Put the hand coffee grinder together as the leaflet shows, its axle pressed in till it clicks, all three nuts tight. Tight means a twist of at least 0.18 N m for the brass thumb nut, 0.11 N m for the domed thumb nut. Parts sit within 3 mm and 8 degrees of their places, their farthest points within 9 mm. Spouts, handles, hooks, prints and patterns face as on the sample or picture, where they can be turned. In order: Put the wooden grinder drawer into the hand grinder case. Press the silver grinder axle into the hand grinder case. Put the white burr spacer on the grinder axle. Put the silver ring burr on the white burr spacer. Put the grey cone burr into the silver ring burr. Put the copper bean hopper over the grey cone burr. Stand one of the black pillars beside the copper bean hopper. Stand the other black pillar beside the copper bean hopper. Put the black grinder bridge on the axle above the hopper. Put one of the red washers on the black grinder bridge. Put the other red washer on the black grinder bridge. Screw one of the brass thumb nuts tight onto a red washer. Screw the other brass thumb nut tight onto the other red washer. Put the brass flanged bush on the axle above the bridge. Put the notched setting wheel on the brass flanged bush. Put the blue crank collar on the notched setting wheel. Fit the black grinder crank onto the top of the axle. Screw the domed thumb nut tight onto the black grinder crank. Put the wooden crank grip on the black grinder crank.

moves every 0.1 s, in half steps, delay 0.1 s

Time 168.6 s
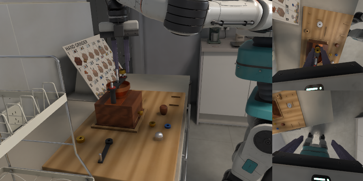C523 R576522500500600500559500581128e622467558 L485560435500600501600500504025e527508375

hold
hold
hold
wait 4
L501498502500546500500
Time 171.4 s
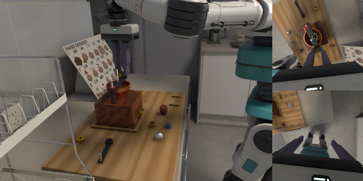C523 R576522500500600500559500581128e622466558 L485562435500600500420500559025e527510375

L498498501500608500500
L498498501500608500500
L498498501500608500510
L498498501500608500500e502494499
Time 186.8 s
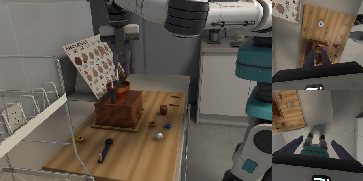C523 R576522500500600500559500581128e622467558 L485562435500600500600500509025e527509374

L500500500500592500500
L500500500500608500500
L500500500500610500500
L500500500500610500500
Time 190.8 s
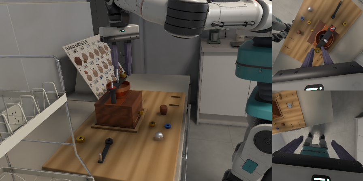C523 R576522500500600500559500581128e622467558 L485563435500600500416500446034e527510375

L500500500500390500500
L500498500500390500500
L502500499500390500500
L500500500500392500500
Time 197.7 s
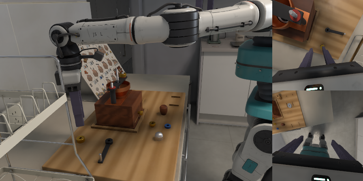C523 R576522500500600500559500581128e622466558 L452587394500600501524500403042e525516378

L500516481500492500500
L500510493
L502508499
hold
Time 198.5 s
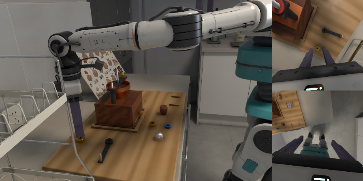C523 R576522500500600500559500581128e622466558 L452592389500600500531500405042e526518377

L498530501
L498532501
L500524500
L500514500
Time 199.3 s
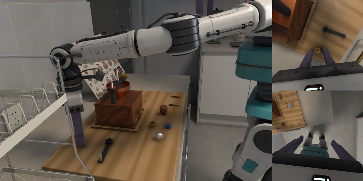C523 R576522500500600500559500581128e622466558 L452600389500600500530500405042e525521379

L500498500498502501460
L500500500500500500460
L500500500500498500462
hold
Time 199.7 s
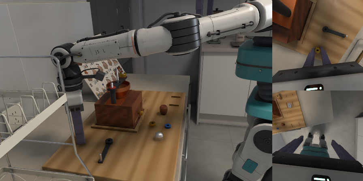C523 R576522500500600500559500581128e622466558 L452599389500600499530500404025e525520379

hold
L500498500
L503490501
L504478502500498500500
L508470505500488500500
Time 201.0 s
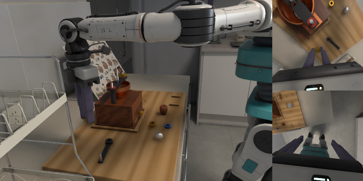C523 R576522500500600500559500581128e622467558 L459582394500600500566500425024e530514370

L522460512499464498500
L520460513499464498500
L520460513500466500500
L522460512502466499500
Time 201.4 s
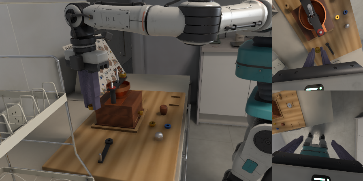C523 R576522500500600500559500581128e622467558 L463574397500600499584500446024e532513367

L522460512502464499500
L520460513500464500500
L520460513500464500500
L522460512500464500500
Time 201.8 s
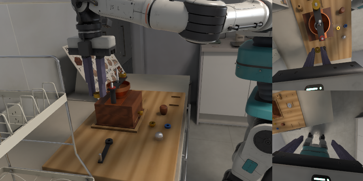C523 R576522500500600500559500581128e622467558 L468565399500600500596500471024e534511365

L523460514500464500500
L522466512501464497500
L520472513501466497500
L520478513500466500500
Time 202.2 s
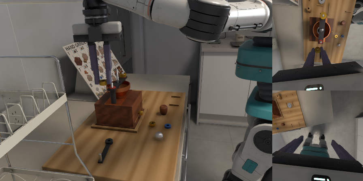C523 R576522500500600500559500581128e622467558 L473556402500600500600500498024e534510365

L520482513500466500500
L518486510500470500500
L513490509500476500500
L509498506500486500500
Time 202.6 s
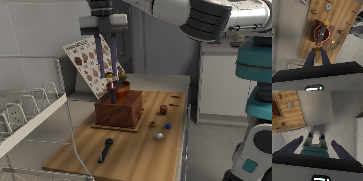C523 R576522500500600500559500581128e622467558 L477552405500600500597500522024e535510364

L505504504502494499500
L503508501
L500508500
hold
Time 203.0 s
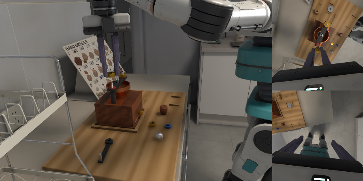C523 R576522500500600500559500581128e622467558 L478552406500600500596500529024e535510364

hold
L500500500
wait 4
L499504506498498501500
L497510511
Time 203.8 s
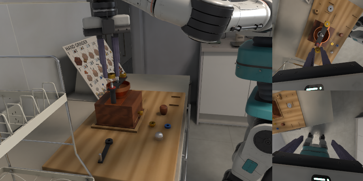C523 R576522500500600500559500581128e622467558 L478553406500600500596500529024e535510364

L497512514
L496512512
L497510507
L499510503
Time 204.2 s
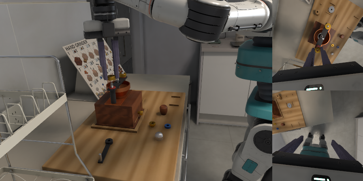C523 R576522500500600500559500581128e622467558 L478556409500600499595500530024e534511365

L500512500
L500512500
L500512500
L500514500
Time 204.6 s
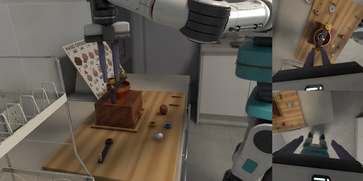C523 R576522500500600500559500581128e622467558 L478558409500600500595500530024e535511364

L502514499
L500512500
L500508500
hold
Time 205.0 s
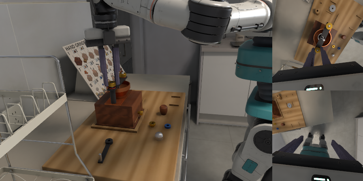C523 R576522500500600500559500581128e622467558 L478561409500600500595500530025e535512364

hold
L499500498500546500500
L500500500500592500500
L500500500500606500500e504496500
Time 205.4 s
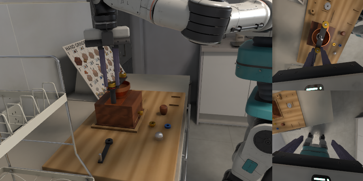C523 R576522500500600500559500581128e622467558 L478561409500600500600500507024e535512364

L500500500500606500500
L499500498500608500500
L499500498500608500500
L499500498500608500500
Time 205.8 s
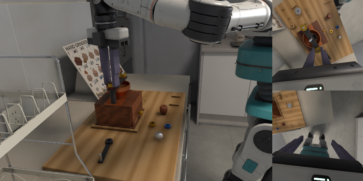C523 R576522500500600500559500581128e622466558 L478561409500600500573500432024e535511364

L500500500500608500500
L500500500501608502500
L499500498500608500500
L499500498500608500500e503494498
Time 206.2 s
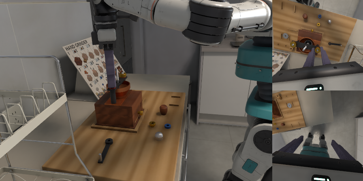C523 R576522500500600500559500581128e622466558 L478562409500600500501500400024e535512363

L499500498501606502500
L499500498500606500500
L499500498500608500500
L499500498500608500500
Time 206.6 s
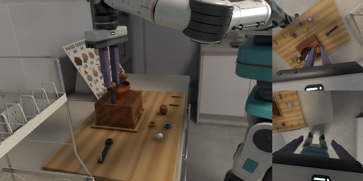C523 R576522500500600500559500581128e622466559 L478562409500600501428500430024e536511363

L499500498500608500500
L499500498500608500500
L499500498500608500500
L499500498500608500500
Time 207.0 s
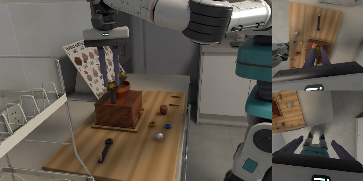C523 R576522500500600500559500581128e622466559 L478562409500600501400500505024e535512363

L499500498500608500500
Re502500499 L499500498500608500500e502494499
L499500498500608500500
L499500498500606500500
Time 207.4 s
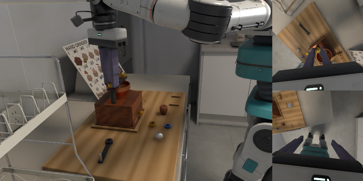C523 R576522500500600500559500581128e622466559 L478562409501600500435500576024e535511364

L499500498500606500510
L499500498500608500500
L499500498500594500500
L500500500500518500500
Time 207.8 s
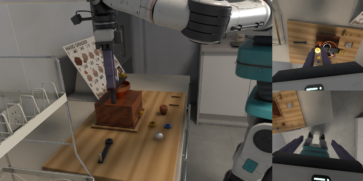C523 R576522500500600500559500581128e622466558 L477562408501600500509500600034e535511364

L501500502500436500500
L501500502500398500500
L500500500500390500500
L500500500500390500500
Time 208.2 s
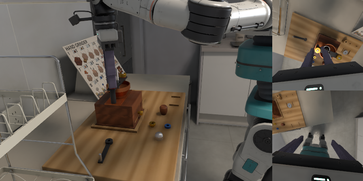C523 R576522500500600500559500581128e622466558 L478562409501600500465500594034e535512364

Re502500499 L500500500500390500500e503494498
L500500500500390500500
L500500500500390500500
L503502501500392500500
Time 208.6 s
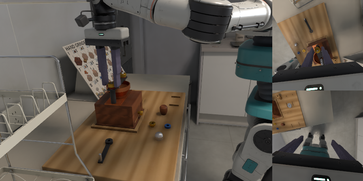C523 R576522500500600500559500581128e622466558 L477562409500600501407500537034e535511363

L500500500500392500500
L500498500500390500500
L500500500502390499500
L500500500502390499500
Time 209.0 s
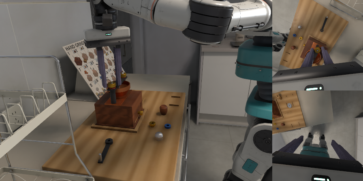C523 R576522500500600500559500581128e622466558 L478562409500600500410500457034e536511363

L500500500500390500500
L500500500500392500500
Re502500499 L500500500500392500500e500494500
L499500498500390500500
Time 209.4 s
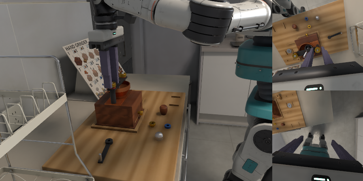C523 R576522500500600500559500581128e622466558 L478562409499600500470500404034e536512363

L500500500500390500500
L500502500502390499500
L500500500502392499500
L500500500500392500500
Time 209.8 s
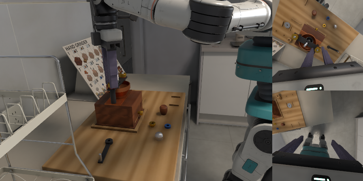C523 R576522500500600500559500581128e622466558 L477562408499600500551501414034e536511363

L500500500500390500500
L500500500500390500500
L502500499500390500466
L500500500500392500500e500494500
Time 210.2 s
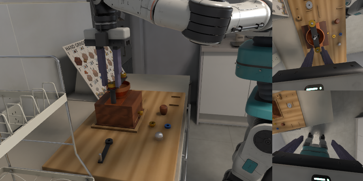C523 R576522500500600500559500581128e622466558 L478562408500600499598500479034e535512364

Re497506502 L500500500500406500500
L500500500500482500500e503498501
L500502500500564500500
L500502500500602500500
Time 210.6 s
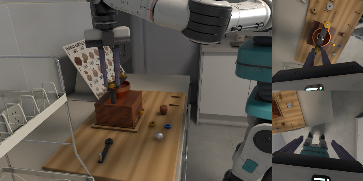C523 R576522500500600500559500581128e622467559 L478562408500600499599500514025e535511364

L500502500500610500500
L500502500500612500500
L501502502500610500500
L501502502500608500500
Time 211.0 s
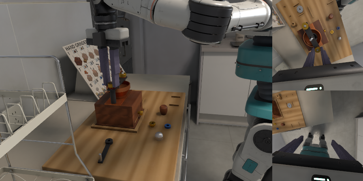C523 R576522500500600500559500581128e622466559 L477562408499600500578500437025e535511363

L503502501500610500500
L503502501500610500500
Re502500499 L502502499500610500500e502494496
L502502499500610500500
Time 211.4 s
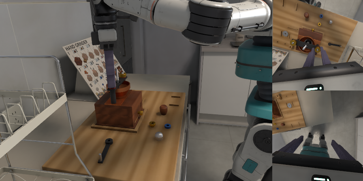C523 R576522500500600500559500581128e622466559 L477562409499600500506500400025e535512363

L502502499500608500500
L503502498500608500500
L503502498500610500500
L503502498500610500500
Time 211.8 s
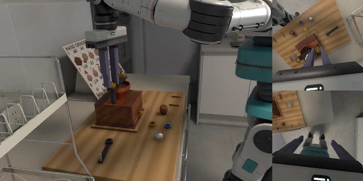C523 R576522500500600500559500581128e622466558 L477562409499600501431500428025e536511363

L502502496499608498500
L502502496499608498500
L502502496500610500500
L501502497500610500500
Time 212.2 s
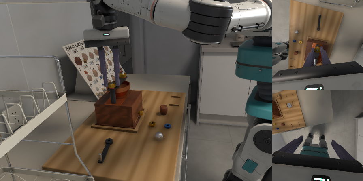C523 R576522500500600500559500581128e622466558 L478562409500600501400500492025e535512363

L501502497498608501500e501496502
L500502496498608501500
L500502496498610501500
L500502496498610501500
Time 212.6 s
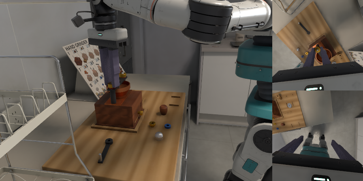C523 R576522500500600500559500581128e622466558 L478562409501600501434500575025e535511364

L498502497500610500510
L498502497500608500500
L499502498498600501500
L499502498499564503500
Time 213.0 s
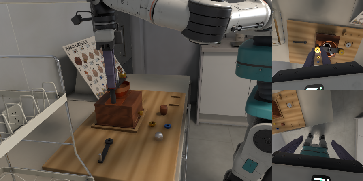C523 R576522500500600500559500581128e622466558 L478562409501600500509500600025e535512364

hold
L500500500500504500500
hold
hold
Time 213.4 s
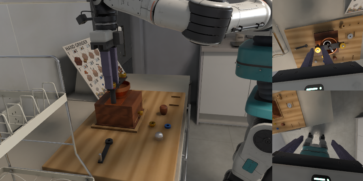C523 R576522500500600500559500581128e622466558 L478562408500600500529500596035e535512363

hold
L500500500500454500500
L500500500500408500500
L500500500500390500500
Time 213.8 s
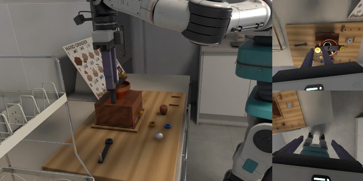C523 R576522500500600500559500581128e622466558 L478562408500600500505500600035e535512364

L500500500500390500500
L500500500500390500500
L500500500500390500500
L500500500500392500500
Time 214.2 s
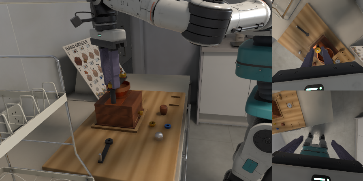C523 R576522500500600500559500581128e622466558 L478562409501600500430500571035e535512364

L500500500500392500500
L500500500500390500500
L500500500500390500500
L500500500500390500500e502494499
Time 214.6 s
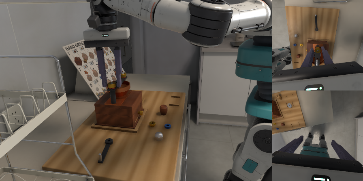C523 R576522500500600500559500581128e622466558 L478562408500600500400500497035e535513363

L498500501500390500500
L500500500500392500500
L500500500500392500500
L500500500502390499500
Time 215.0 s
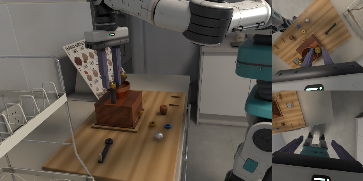C523 R576522500500600500559500581128e622465559 L478562409499600500435500424035e536512363

L500500500502390499500
L500500500500390500500
L500500500500392500500
L500500500500392500500
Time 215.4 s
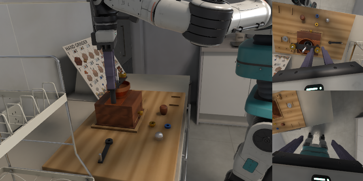C523 R576522500500600500559500581128e622465559 L478562409499600500512500401035e536513363

L500500500500390500500
Re502500499 L500500500500390500500e500494500
L500500500500392500500
L500498500500390500500
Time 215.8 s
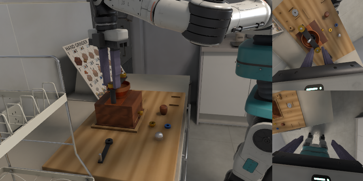C523 R576522500500600500559500581128e622465559 L478562408499600499581500441035e535512363

L500500500500390500465
L500500500500390500500
L500500500500406500500
L500500500501484502500
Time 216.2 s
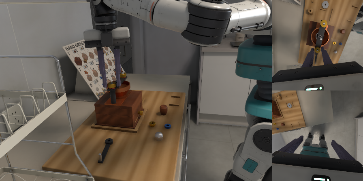C523 R576522500500600500559500581128e622465559 L478562408500600499598500519025e535512364

L500500500501566502500
L500500500500602500500
L500500500500608500500
L500500500500610500500
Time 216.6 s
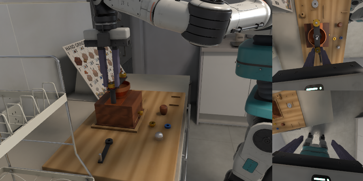C523 R576522500500600500559500581128e622465559 L478562408500600500597500474025e535513364

L500500500500610500500
Re502500499 L500500500500610500500e502494496
L502500499500610500500
L502500499500608500500
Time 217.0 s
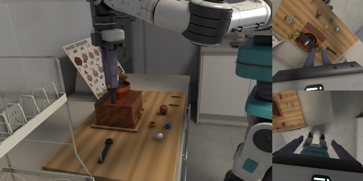C523 R576522500500600500559500581128e622465558 L477562409499600500546500411025e535512363

L502500499500608500500
L502500499500610500500
L502500499500610500500
L502500499500610500500
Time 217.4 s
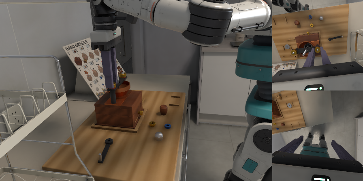C523 R576522500500600500559500581128e622465558 L477562409500600501466500406025e535512363

L502500499500610500500
L502500499500608500500
L501500497500608500500
Re502500499 L501500497500610500500e502494499
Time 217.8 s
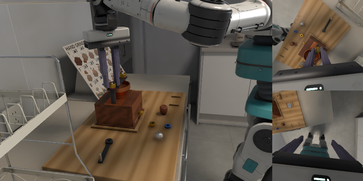C523 R576522500500600500559500581128e622465558 L478562409500600501408500462025e535513364

L501500497500610500500
L501500497500608500500
L501502497500608500500
L501502497500610500500
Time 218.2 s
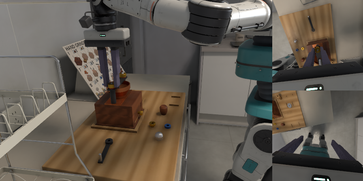C523 R576522500500600500559500581128e622465558 L478562409501600500409500542025e535512364

L501502497500610500500
L501502497500610500500
L499502498500610500510
L499502498500608500500
